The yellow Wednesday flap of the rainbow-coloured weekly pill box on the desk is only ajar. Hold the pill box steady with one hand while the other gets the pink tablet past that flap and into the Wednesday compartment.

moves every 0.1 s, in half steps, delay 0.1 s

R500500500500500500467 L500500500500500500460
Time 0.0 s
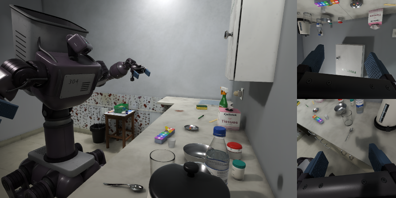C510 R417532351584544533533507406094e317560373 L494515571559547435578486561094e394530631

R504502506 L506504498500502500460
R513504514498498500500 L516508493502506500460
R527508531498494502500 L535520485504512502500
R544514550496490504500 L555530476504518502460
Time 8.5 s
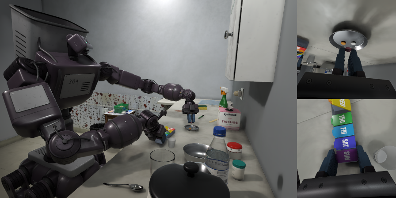C510 R517593466532576556587500451046e430569392 L572584514503587450600500505012e501538588

L480480493504522492500
L472476489506528490500
L468478489508532490500
L465482487508534490500
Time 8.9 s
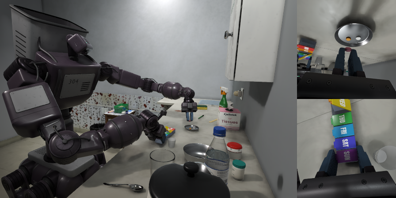C510 R517593466532576556587500451046e430569392 L568580513500588453599495490012e501535590

L466492489508536488500
L466498489508536488500
L466502489508536488500
L467502487508536488500
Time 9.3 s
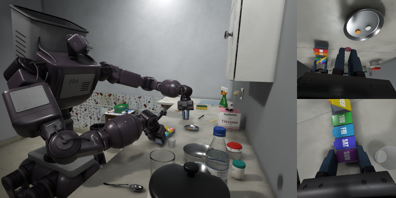C510 R517593466532576556587500451046e430569392 L561578510497591459593487465012e501533591

L465502487508536490500
L465502487508536490500
L468500489506534488500
L468500489506534488500
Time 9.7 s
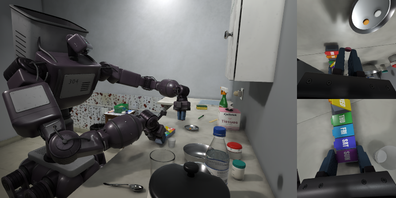C510 R517593466532576556587500451046e430569392 L553578507494594465579483441012e502532591

L468502489508536488500
L467502487508536488500
L467500487508536488500
L466500489508534488500
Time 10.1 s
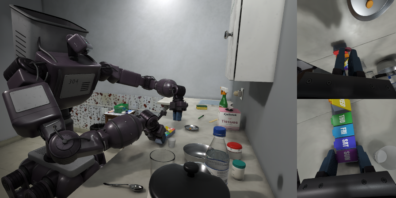C510 R517593466532576556587500451046e430569392 L547579505495596471559479422012e502531591

L466502489508534488500
L468502489508536488500
L467502487508536488500
L467502487508536488500
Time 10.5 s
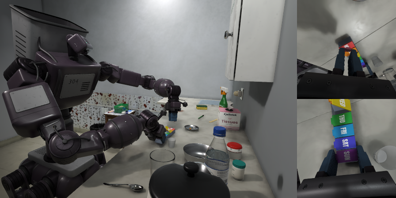C510 R517593466532576556587500451046e430569392 L540579503498598478534480408012e502530591

L467500487508536488500
L467500487508534490500
L467500487508534490500
L468502489508536488500
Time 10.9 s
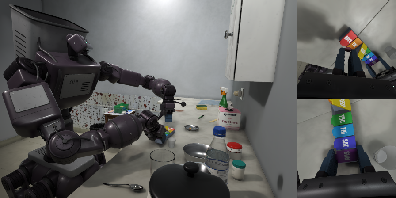C510 R517593466532576556587500451046e430569392 L533579500502599484508484402012e503530589

L470502489506536488500
L470500489506534488500
L469500487508534488500
L467500487508536488500
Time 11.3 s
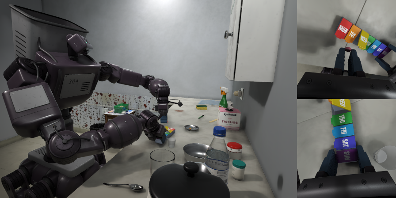C510 R517593466532576556587500451046e430569392 L526579498507599488481489402012e504530588

L469502487508534488500
L474500489506530490500
L480500491506522492500
L486500495504514496500
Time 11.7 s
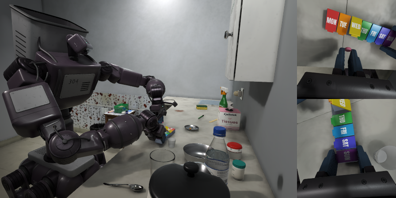C510 R517593466532576556587500451046e430569392 L520580495513599491457497410012e506530585

L492500498502508498500
L498500500
hold
hold
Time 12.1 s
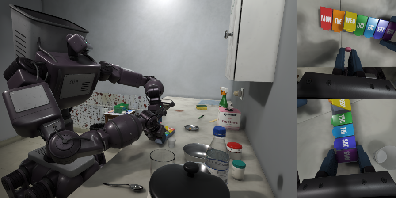C510 R517593466532576556587500451046e430569392 L518579494515599492450500413012e506531585

L508514498
L516526495500502500500
L520536495
L520534493
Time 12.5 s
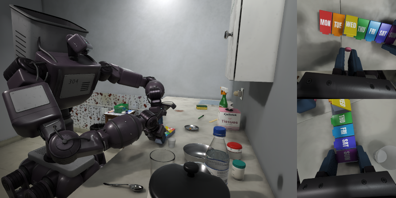C510 R517593466532576556587500451046e430569392 L520583494515599492450500414012e506532584

L518528491500502500500
L518518491
L516510491
L512508494
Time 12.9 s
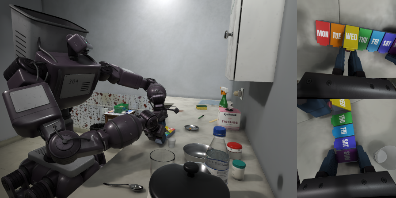C510 R517593466532576556587500451046e430569392 L524588492515599492449500414012e506535582

L508506494
L506506496500500500509
hold
hold
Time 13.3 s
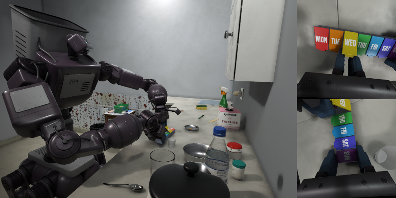C510 R517593466532576556587500451046e430569392 L526590491515599491449500414012e507536580

hold
hold
hold
hold
